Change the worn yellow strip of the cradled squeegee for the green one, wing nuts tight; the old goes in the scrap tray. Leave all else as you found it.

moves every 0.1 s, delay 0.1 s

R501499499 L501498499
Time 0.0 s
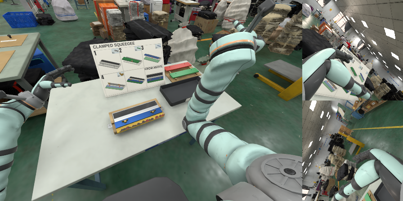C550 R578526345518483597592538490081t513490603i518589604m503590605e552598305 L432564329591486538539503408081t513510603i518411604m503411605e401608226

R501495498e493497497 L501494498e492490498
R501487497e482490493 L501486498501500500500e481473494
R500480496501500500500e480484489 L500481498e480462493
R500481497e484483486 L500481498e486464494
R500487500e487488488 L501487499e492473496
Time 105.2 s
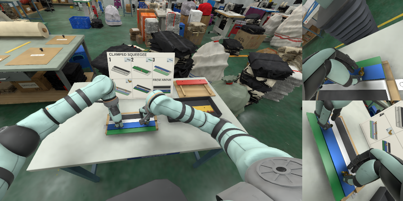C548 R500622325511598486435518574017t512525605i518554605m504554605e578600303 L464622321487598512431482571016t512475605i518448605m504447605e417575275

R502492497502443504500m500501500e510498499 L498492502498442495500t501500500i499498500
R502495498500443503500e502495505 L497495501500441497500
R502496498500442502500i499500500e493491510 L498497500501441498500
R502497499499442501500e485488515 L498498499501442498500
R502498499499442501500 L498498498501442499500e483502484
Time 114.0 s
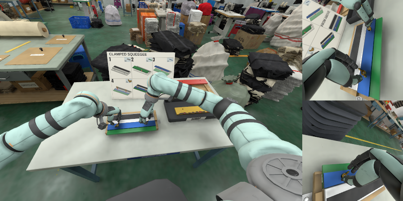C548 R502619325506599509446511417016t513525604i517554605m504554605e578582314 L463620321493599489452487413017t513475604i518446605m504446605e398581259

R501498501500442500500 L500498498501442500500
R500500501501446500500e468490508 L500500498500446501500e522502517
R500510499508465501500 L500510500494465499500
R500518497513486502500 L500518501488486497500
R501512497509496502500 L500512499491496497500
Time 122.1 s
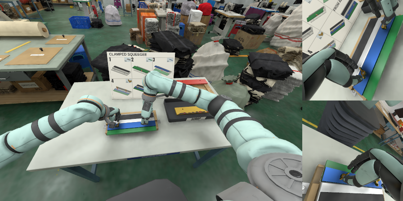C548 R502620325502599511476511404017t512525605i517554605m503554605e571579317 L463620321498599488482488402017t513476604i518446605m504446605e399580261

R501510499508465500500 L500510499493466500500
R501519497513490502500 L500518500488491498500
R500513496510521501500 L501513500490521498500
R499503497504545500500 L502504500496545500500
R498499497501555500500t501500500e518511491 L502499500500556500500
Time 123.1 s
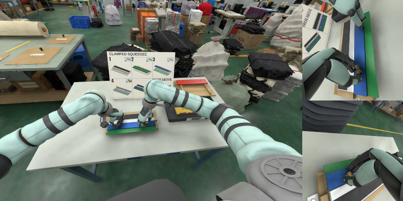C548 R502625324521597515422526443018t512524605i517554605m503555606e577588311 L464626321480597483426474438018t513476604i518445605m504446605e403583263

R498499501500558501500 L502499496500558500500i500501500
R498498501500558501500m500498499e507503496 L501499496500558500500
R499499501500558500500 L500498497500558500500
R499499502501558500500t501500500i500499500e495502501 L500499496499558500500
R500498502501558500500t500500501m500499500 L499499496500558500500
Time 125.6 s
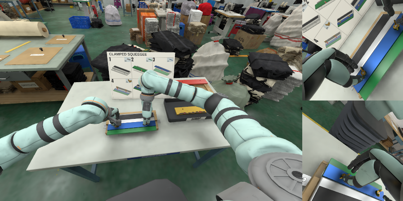C548 R503620325500599511497511401017t512525604i517554605m503554605e568578318 L463620320501599487503487401017t513476604i518446605m504446605e401581262

R501518497513486502500 L500518500488486497500
R501512497509496502500 L500513500491497497500
R500503498
R499499499501500500500 L500498499500500500500
L500498499
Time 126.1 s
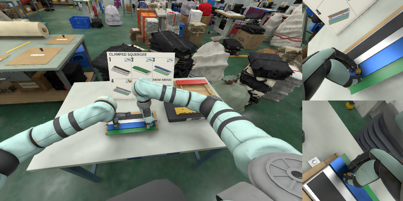C548 R502626326493597523529524407017t512525604i517554605m503554605e565582317 L463626320508597476534475409017t513476604i518446605m504446605e406582265

hold
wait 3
L500499500
hold
hold
hold
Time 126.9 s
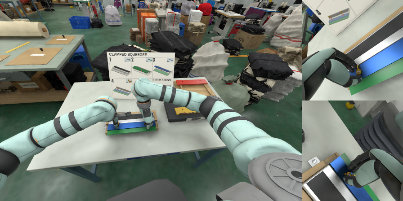C548 R502626326493597524529525407017t512525604i517554605m503554605e565582317 L463626321508597477534475409017t513476604i518446605m504446605e407582266

R500498498500525500500e506508496 L501498499500524500500e496507494
R499498497500549500500 L502498500499549500500
R498499497500557500500 L502499500500557500500
R498499497500558500500 L502499499500558500500
R498499498500558501500t502501500e520512489 L503499498500558500500
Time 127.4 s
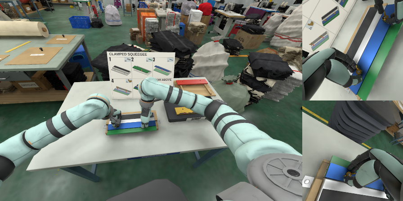C548 R502626325510597523463525410018t511524604i517554605m503555605e571585315 L463626321491597476469474409018t513476604i518445605m504446605e404584262

R497499499501558501500t502501501 L503499499500558499500i500501500
R498499500501558500500 L502499498500558499500e510502507
R498499500500558501500t502501500e515506491 L502499497500558500500i500502500
R498499501500558501500t502501500m500499500 L502499497500558500500
R499499502500558500500m500498500e507503495 L501498497500558500500
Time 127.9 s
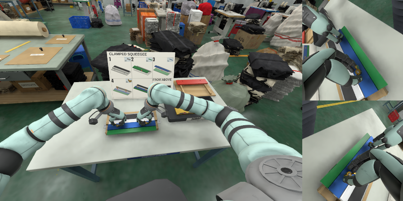C548 R501625324525597502404525492018t512524605i517554605m503555605e581589310 L464626321475597496404475486018t513476604i518446606m504446605e407584265

R499499502501558500500t502502500 L500499496500558500500
R499499501501557500500t501501500 L500499496500557500500i500501499
R500499502501558500500t500500499e491501503 L499499496500558501500
R500499502501558500500t499500500m500498500 L499498496500558501500
R501499502501558500500 L498498497500557501500e520495511
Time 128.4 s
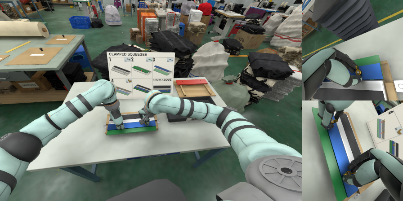C548 R500626325513597478449526582017t514525604i517554605m503555605e581589309 L464626320486597520445475579017t513476604i518446605m504446605e417580273

R501498501501550500500m500498500 L498498498499549500500
R500495499502510501500 L499495499498509500500
R499492496504466501500 L501492500497466500500t499499500
R500489494506446502500m500499499 L501490501495446498500
R501488495506443504500m500501500 L500488502494442496500i500500501
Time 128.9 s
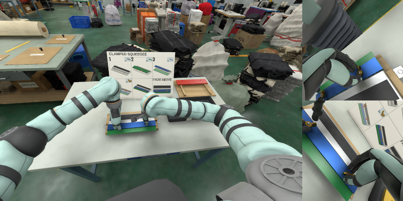C548 R500624325508598480463521590016t513525605i517554605m503553606e578588311 L465624320491598519458479589017t513476604i518447605m504446605e421577276

R501489496505442505500e524500489 L499488502496441495500e475509484
R501490497503442505500e517499492 L498490501498441495500i500499500
R501493497501442504500e508496498 L497494501499441496500
R501496498500443503500e497495504 L497497501500442498500
R501497499500443502500e487495509 L498498500501442499500
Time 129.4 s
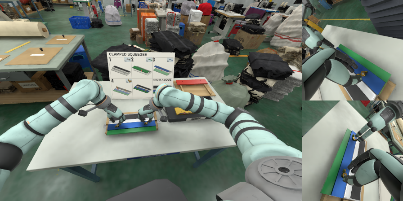C548 R501620324512599499401512509017t513525605i517554605m503554606e589587307 L464620321487599500401487503017t512475604i518446605m504446605e407581267

R502497499500442501500 L498498499501442499500e481507480
R502498500499442500500 L498498499501442499500
R501498500499442500500 L499498499502442499500
R501498500500442500500 L499498498502442499500e502504499
R502498500500442500500 L499498498501442500500
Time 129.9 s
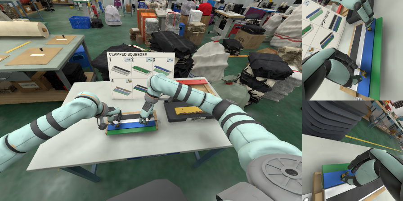C548 R502620325506599510447511416017t513525605i517554605m503554606e578583314 L463620321494599489452487413017t512475604i518446605m504446605e398583258

R501498501500443500500e464486513 L500499498500443500500
R500500501502446499500 L500501498499446500500
R500510500508465500500 L500509499494465499500
R500518498513490502500 L500517500488490498500
R500512496510521501500e510523489 L501513501490521499500
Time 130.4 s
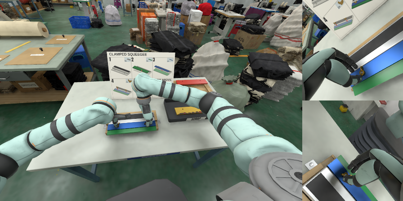C548 R502623326495598518527519406017t513525605i517554605m503554606e564578319 L463624320507598482533481407017t512475604i518446605m504446605e406584264

R499503496504546500500e515517490 L502504501496546500500
R498499497500556500500e519512491 L502499500500557500500
R497498497500557500500 L502498499501558499500
R497499498500558501500t501501499 L502499499500558499500e500503498
R498499499500558501500t502501499m500500499 L502499499500559499500i500501500
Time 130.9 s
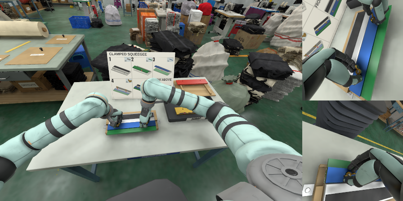C548 R502626325515597521445526421018t512524605i517554605m504554606e573586314 L464626321486597478450474417018t513476604i518445605m504446605e404585262

R498499500500558501500e518508489 L502499498500558499500
R497499500500558501500m500499499 L502498497500558500500
R498498501500558500500t502501500e512505493 L502498497500558500500i500502500e518496515
R498498501500558500500 L501499497500558500500i501502500
R498499502501558501500e502502498 L501499496500558500500
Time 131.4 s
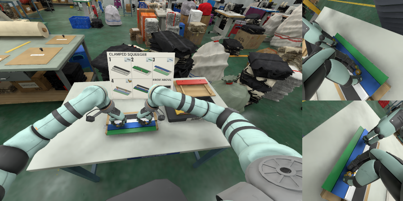C548 R501626324526597496404526513018t513524604i517554605m504555605e582590309 L464626321475597501403475507017t513476604i517445605m504446605e409584266

R499499502501558501500t501501500m500498500 L500499496500558500500i501502500
R500498502500558500500 L499498496500558500500
R501498502500558500500t500501500e485500506 L499498497500557501500
R501499501500558500500t499500500m499497500 L498498497500557501500
R501498501501550500500 L498498497499550500500
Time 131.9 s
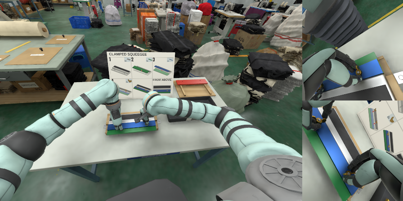C548 R500626325508597476468526591017t514525604i517554605m504555605e579589310 L465626320490597523463475590017t513476604i518447606m504446605e420580274

R500495499503509501500 L499496499498509500500e504490505
R499493496504470501500m500498499 L501493500497469500500
R499494496503471500500m500499499 L501494500498470500500i499500500
R499497498501489500500m500501499 L500497500499488500500
Rm500502500
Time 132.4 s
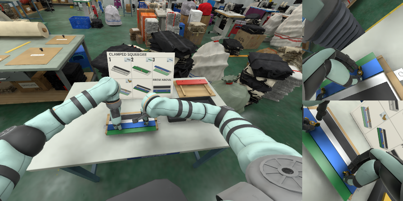C548 R500624325508598480466521592016t513525604i517554605m503552605e578589310 L464625321491598519461479590016t512475604i518447605m504446605e420576276

Li500499500
hold
L500498498
R500496498502487501500 L500495499499486499500
R501491496504464503500 L500491500497463497500
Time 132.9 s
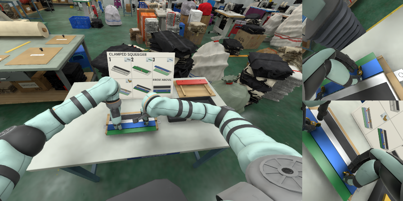C548 R500624325508598480463521590017t513525604i517554605m503554605e579589310 L465624320490598518458479588017t512475604i518446605m504446605e420576276

R501489495505448504500e523500491 L500489501496448496500
R501489496504443504500e520499492 L499490501497443495500
R502491497502442504500e513496496 L498492501498442495500
R502494498501443503500e504495501 L497495501500443497500
R502497498500443502500e493495507 L497497500501443498500
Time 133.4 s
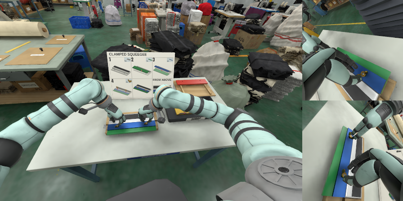C548 R501620324512599498403512519017t513525604i517554605m503554605e588588307 L464620321487599501402487514017t512475604i518446605m504446605e408578269

R502498498499442501500 L498498499501442499500
R501498499499442500500 L498498499501442499500e484504484
R502498500499443500500 L498498499501443499500
R502498500499442500500e465490516 L499499498501443500500
R501498500500442499500 L500499498501443500500
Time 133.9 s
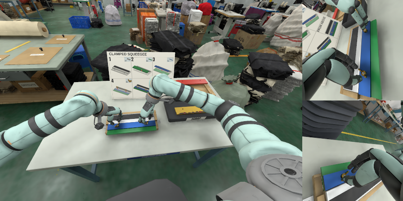C548 R502620325506599509437511423017t513525604i517554605m503554605e580583313 L463620321493599490442487419017t512475604i518446605m504446605e397580259

R501498500500442499500 L500498498501442500500
R501499501501442499500 L499499498501442501500e521502517
R501505501505455500500e478490507 L499505499497455500500
R501516498511477501500e495505498 L500515500490477498500
R500516496512505501500e507516493 L501516500488506498500
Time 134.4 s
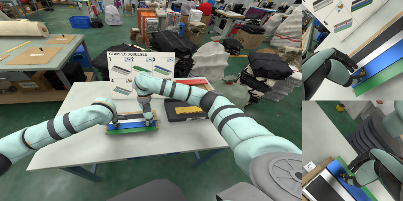C548 R503622326495599515526516405017t513525604i517554605m503554605e564577319 L463622320506599484532483407017t512475604i518446605m504446605e404580265

R499507496507535500500e514515492 L501508500493535500500
R498501497502552500500 L501501500498552500500
R498499498500557500500 L502498500500557500500
R498499498500559500500 L503498499501558499500
R498498499500559501500e522508490 L503499499500558499500e502503500
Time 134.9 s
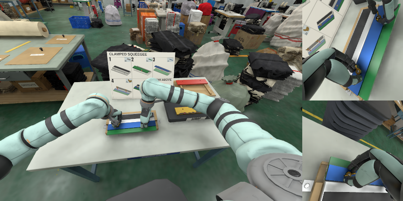C548 R502626325513597522454525415018t512524604i517554605m503555605e573583315 L464626321488597476459474413017t513475604i517445606m504446605e403582263

R498498499500558501500t502501500 L502499499500558500500
R498499500500558501500m501499500e517505491 L503498498500558500500
R498499501500558501500 L502498497500558500500
R498499501500558501500e509503495 L501499496500558500500i501501499e520499514
R499499501500558500500t501502500m500498500 L501499496500558500500
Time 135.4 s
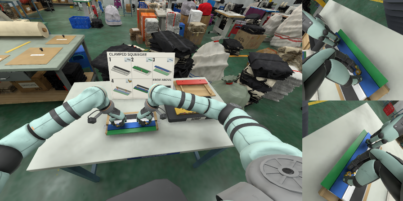C548 R501626325525597500403525502018t513524604i517554605m504556605e583585311 L464626321474597499403474497018t513476604i517445606m504446605e407582266

R499499502500559500500 L501498497499558500500
R499498502500558500500m499497500e492502502 L500498496499558500500i500501500
R500498502500558500500 L499498496500558500500
R501499502501558500500t500499500 L498498497500557500500
R502499501501558500500t500499500m500497499 L498499497500557501500
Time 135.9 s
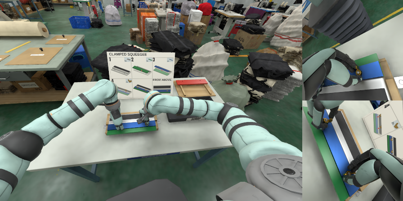C548 R500626325511597477458526587016t513525604i517554605m503555606e581585312 L465626320488597521453476585018t513476604i518446605m504446605e418579274

R501497500501532500500t500498500i500501500m500499499 L499497498t500501500i500501500m500499500
R499494498500486500500 L501494500500485501500
R498491496500454500500 L502491500500453500500e488503495
R499489496500444500500m500500499 L501489500501443500500i500499500e482504491
R499488496500442500500m500501500e514502494 L500489501501442500500i500499500e479503489
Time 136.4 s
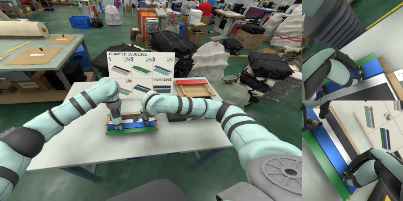C548 R500624325512597478454525585018t513523605i517555605m503553605e579584313 L465624320486597521449475583019t513477605i518446605m504445605e419577275

R500488496500442501500m500502500e510501496 L499489502500442500500e478502488
R501492496500442502500e507502497 L499492502500442498500
R502494497500442505500e503504496 L498495502500441495500
R502496498500442507500e499505497 L497497501501442493500
R503498498499443507500e492504501 L497498500502442493500
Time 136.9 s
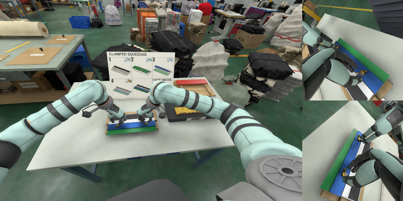C548 R501620324521598500402521498019t513523604i517555605m503555605e584585310 L464620321478598498403478493019t513477604i518445605m504445605e407579268

R503498499497443506500 L497499499504442493500
R503498500496443506500 L497499498505442494500e486511481
R502498500495443505500 L498498498506443495500
R502499501495443503500 L499498497507443497500
R501499502494443502500 L499499497507443498500e513515502
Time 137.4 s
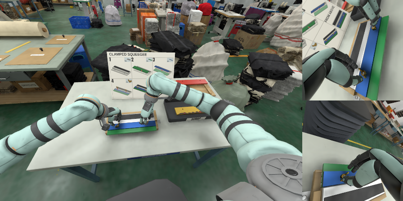C548 R502620325504600507455508411019t513523604i517555605m503555605e576584314 L463621321495599491460490409019t513477604i518445605m504445605e398583258

R500499503494442500500 L500499497508442499500
R500503502496455499500e466478512 L501503497507455501500
R500512501498479499500e482489505 L501511499504478502500
R501515500e492500500 L501515499
R501511499 L501511498
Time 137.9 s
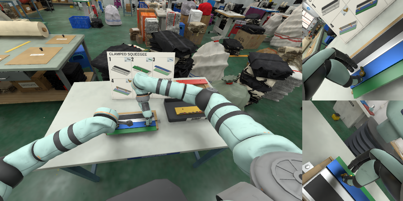C548 R502624326500600499526499404019t513523604i517555605m503555605e560575320 L463624320500600499532499405019t513477604i518445605m504445605e407591260

R501505499 L500506498
R500501499
hold
hold
hold
R501499498501505500500t500505500i500495500m500496500 L501499499500505500500t500497500i500503500m500502500
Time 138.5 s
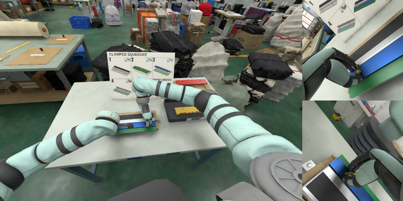C548 R502627326500600500526500403019t513523604i517555605m503555605e559576320 L463627320499600499532500405019t513477604i518445605m504445605e408593259

R501499498501511500500 L500499499500512500500t500493498i500504499m500503499
R500498498500518500500m500496500 L500498499500519499500t500498500i500502500m500502500
R500498498500525500500t500506498i500497499m500500499 L500498499500526499500t500496499i500503499m500502499
R500499497500532500500t502514495i500493497m500498499 L500498500500533500500t501487496i499509497m500504498
R500499497500537500500t503517494i500492496m500496498 L500498500500538500500t501477491i499515494m500507497
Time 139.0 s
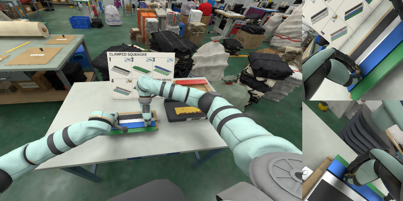C548 R502627326500600500500500400013t512526605i517550605m504552605e565578318 L463627320499600499505499400015t514474604i518447605m504447605e402589257

R500498497500539501500t504520492i500490496m500494498 L500498499500540499500t501476490i499516494m500507497
R500498497500539501500t504521491i500492496m500493497 L500498499500540499500i500516494
R500498497500540501500t504522490i499492497m500491496 L500499500500541499500t500483492i500517493m500503499
R499498497500540501500i499495498m501490496 L500499500500541499500t501483492i500516494m500502500
R498498497500539500500e525509485 L500500500500540499500t500484493
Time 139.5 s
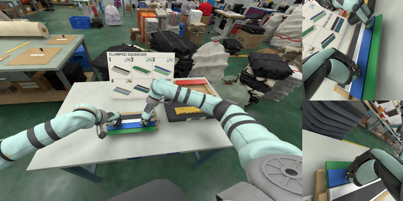C548 R502627325500600501434501425002t511532603i518541601m503552604e581583313 L463627321499600499436499423000t515465602i517450605m504455602e393580255

R498498498500539500500t506519493i500498500 L501500500500540499500t499488495i500513496m500500501e510499512
R498498498500540501500t507515495i500501501m499493498 L501500499500541500500t497493498i501510497m500498502
R498498499500540501500t508511497i500505502m499494498 L501500498499541500500t496496499i501507498m500496502
R498499499500539500500t508507498i500507502m499494498 L502500498499541500500t495499500i501505499
R498499499500536500500t508504499i500505502m499495498e505509491 L502500497500539500500t495501500i501504499m500497501
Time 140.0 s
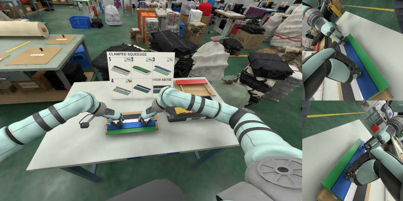C548 R501627324500600500400500491004t509531603i517541602m505554606e593586305 L463626321499600500401499487001t519465603i516449605m504455603e398577262

R498498500500523501500t508503499 L501500497500525500500t494502500i501503499m500498501
Rt508503499i501503501m498496498 Lt493503501m500498501
Rt506504500m498496499 L499501497499502500500i502502500
R500499500501501499500t506506499i500501500m498495499 Lt492503501i502501500
Rt507510497i500497499m499494498 Lm500499500
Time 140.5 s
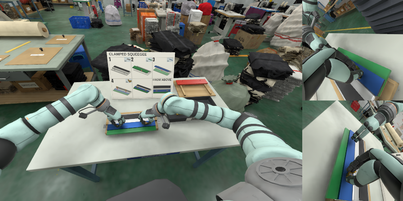C548 R501627324499600499403499524010t507528604i518547604m505554606e595589303 L464626322500600500403500524004t521467603i516450605m504451605e405577268

Rt507514496i499494498m499493498 Lt492504501i501501499
R501499501500498499500t508513497i500496499 L499501497500498500500m500499500
R501499501500481499500t507507498i500502500m499496498 L498501497500481501500t492506501i501498500m500497500
R501499501500467499500t507497500i501511502m499501499 L497501497499467500500t492510501i501494500m500493500
R500497500500475500500t505489501i500516502m499505499 L497499497500476499500t493513501i501491500m500491500
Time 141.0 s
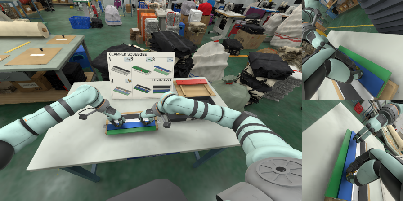C548 R501627324500600500401500513006t507530604i517543603m504554606e594587304 L464626322499600500401499511006t520468603i517450605m504450605e403577266

R499493500t504488501i500514502m499506500 L498495498500491500500t495513501i501492500
R500485499t503489501i500508501 L499486499t497510500i501494500
R503477498500501501500t501495500m500502500 L499478497500499498500t499504500i500498500
R513476493501506508500t500499500 L491476489503493492500t500501500
R523478488502511516500e540501469 L480477480506487485500t500499500
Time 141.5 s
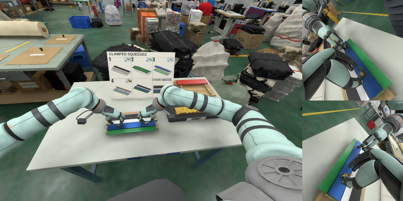C548 R502621324499600500400499492029t513518604i518560605m503560605e594582307 L464621321500600500401500489029t512482604i518440605m504441605e397575262

R528479485503513519500e547502457 L476478476507484482500
R528479485503513519500e545498454 L475479476507484481500
R528480485503513520500e541496450 L476480476507484481500
R528481487502513520500e536496446 L476481477506484481500
R526481493502513520500 L476480477506484480500
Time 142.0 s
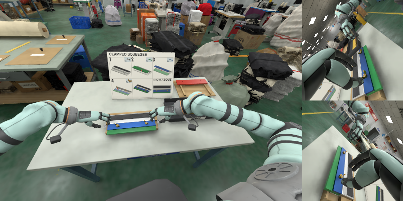C548 R515609318467594508407466513029t513519604i518560605m503560605e618580285 L453609310529594517413533464029t512481604i517440605m504441605e380579236

R523482498502513518500 L478482478506485482500
R514489500502509511500 L486489486504490489500
hold
R501500501500501501500
R501500501
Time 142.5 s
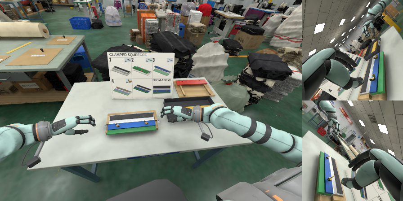C548 R523602318447583519422444527029t513519604i518560605m503560605e627580268 L444602303545583533432556452029t512481604i517440605m504441605e376582215

hold
hold
hold
L500499498
L501499498
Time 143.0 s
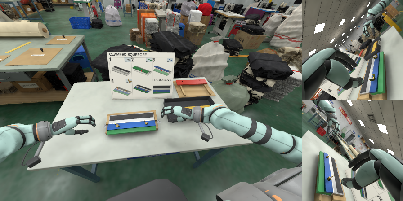C548 R523602317447583519422444527029t513519604i518560605m503560605e627580266 L444603303545583532432556452029t512481604i517440605m504441605e376582214

hold
hold
hold
hold
hold
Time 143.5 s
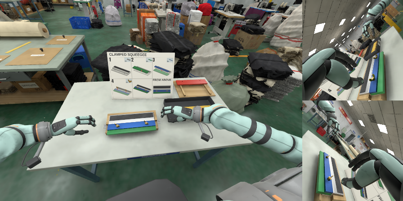C548 R523603317447583519422444527029t513519604i518560605m503560605e627580266 L445603303545583532432556452029t512481604i517440605m504441605e376582214

hold
hold
hold
hold
hold
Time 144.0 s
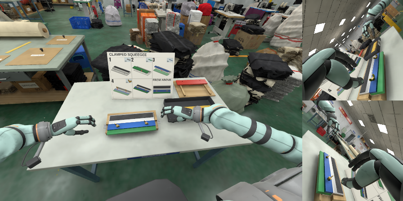C548 R523603318447583519422444527029t513519604i518560605m503560605e627580266 L445603303545583532432556452029t512481604i517440605m504441605e376582214

done
